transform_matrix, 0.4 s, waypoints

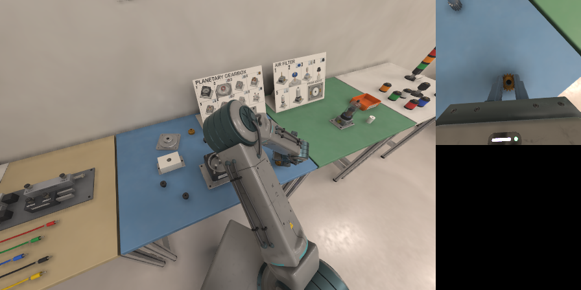R 540 108 33, 45 11 -89, 24 -97 1, 21. Base. Head 26 50. Camera -7 184 690, 58 28 -77, 44 -90 0
matrix: 0.859 0.245 0.449 0.540 0.220 -0.970 0.108 0.108 0.462 0.006 -0.887 0.033; gripper: 0.021
base: 0.000 0.000 0.000
head: 0.452 0.873

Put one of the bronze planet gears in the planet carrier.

matrix: 0.858 0.253 0.448 0.538 0.227 -0.967 0.112 0.111 0.461 0.006 -0.887 0.056; gripper: 0.000
